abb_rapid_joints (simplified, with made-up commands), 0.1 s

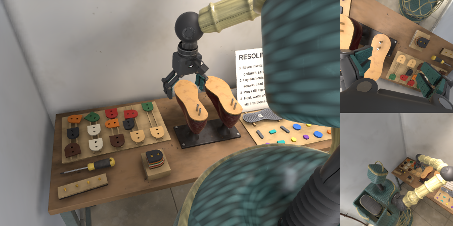R joints 143 35 42 120 -57 -64 59, 611 -145 292, 0 0 -100, 0 100 0, 112. Torso joints 640. Base. Camera 2 204 822, 66 -32 -67, -41 -91 3
MoveAbsJ [142.7,35.3,42.1,120.2,-56.7,-63.6,58.8], v10, fine, tool0;
g_MoveTo 111.9;
Set_torso [639.9];
Set_base [0.0,0.0,0.0];

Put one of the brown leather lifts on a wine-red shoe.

MoveAbsJ [138.8,38.5,47.4,120.2,-60.1,-67.6,61.4], v300, fine, tool0;
Set_base [0.2,0.0,0.0];
